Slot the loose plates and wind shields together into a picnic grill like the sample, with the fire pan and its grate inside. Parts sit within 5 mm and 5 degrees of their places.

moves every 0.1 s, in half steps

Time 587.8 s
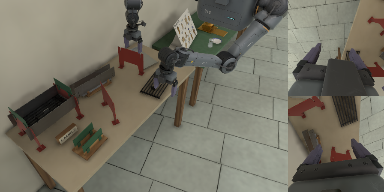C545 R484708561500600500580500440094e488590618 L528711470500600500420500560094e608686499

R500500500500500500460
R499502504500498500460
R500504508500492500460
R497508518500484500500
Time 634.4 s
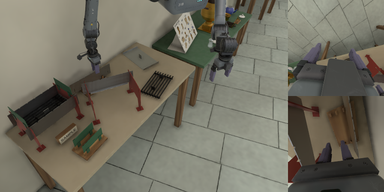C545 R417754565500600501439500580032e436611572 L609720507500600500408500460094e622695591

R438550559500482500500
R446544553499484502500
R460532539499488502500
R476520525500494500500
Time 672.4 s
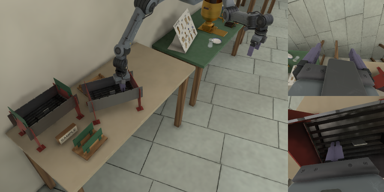C545 R466763528500600500408500461004e503629551 L678720571500600500431500427094e658694654

R500500500498500501500
hold
hold
hold
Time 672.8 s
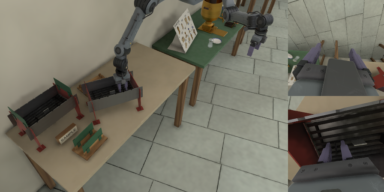C545 R466763528499600499408499461032e503629551 L678720571500600500431500427094e658694654

hold
R500494500
R500482500
R500466500
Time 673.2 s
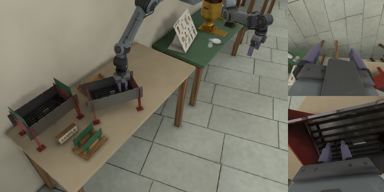C545 R466760528499600499408499461032e504628550 L678720571500600500431500427094e658695654

R498452499
R498438499
R500428500
R500434500
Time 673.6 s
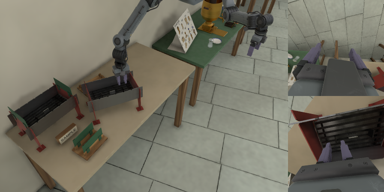C545 R466746528499600499408499461032e511618547 L678720571500600500431500427094e658695654

R500454500
R499476502
hold
hold
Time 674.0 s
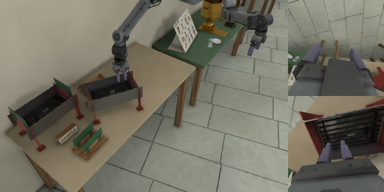C545 R466741528499600499408499461032e514614547 L678720571500600500431500427094e658695654

hold
hold
hold
R502500501
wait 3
B501497500
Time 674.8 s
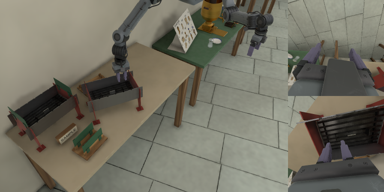C545 R466742528499600499408499461032e514614547 L678720571500600500431500427094e658694654

B504490498
B508479496
B512467494
B515458492
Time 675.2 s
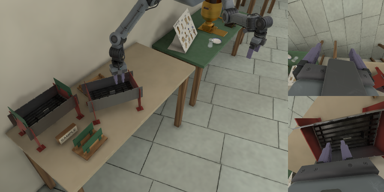C545 R461742521499600499408499462032e509614539 L674720562500600500431500428094e654695644

B518450490
B520445489
B521442489
B522440489
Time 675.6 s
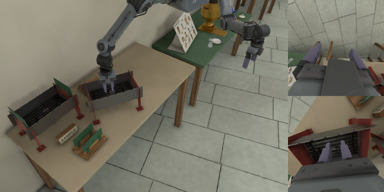C545 R446742502499600499406499465032e494614519 L660720536500600500428500430094e643695619

B522441489
B520445489
B518450490
R501502504 B516457491
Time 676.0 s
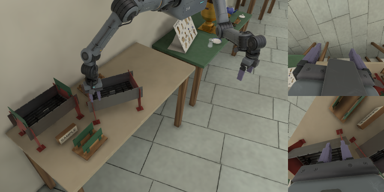C545 R430741482499600499405499468032e479614498 L644720509500600500426500433094e631694593

B512466493
B508476496
B505487498
hold
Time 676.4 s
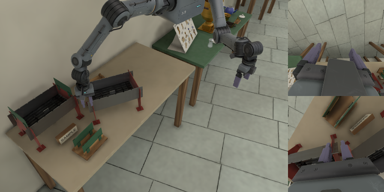C545 R422741473499600499405499469032e471614488 L637720497500600500425500434094e624694581

hold
hold
hold
hold
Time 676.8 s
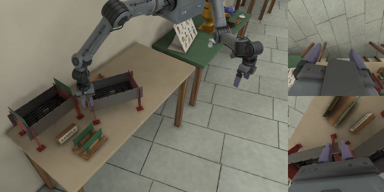C545 R422742474499600499405499469032e471614488 L637720497500600500425500434094e625695581

hold
hold
R499504496498504499500
R498508491496510499500
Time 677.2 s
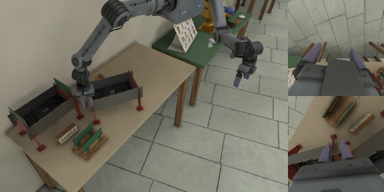C545 R422742473499600498404499471032e471614488 L637720497500600500425500434094e625694581

R496514484494516498500
R492518477490522497500
R492522471488528497500
R492526469486532498500
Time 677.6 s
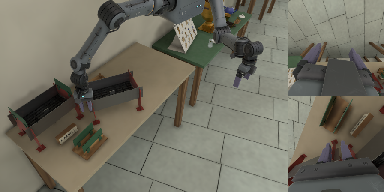C545 R421746469500600492401499487032e467617491 L637720497500600500425500434094e625694581

R491526466485532500500
R488524468485532500500
R488524468485532500500
R490526468487532503500
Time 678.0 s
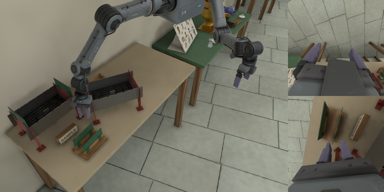C545 R418752461497598480401500515032e462622494 L637720497500600500425500434094e625694581

R490526468487532503500
R488524468487532503500
R488524470486532504500
R488524470486530506500
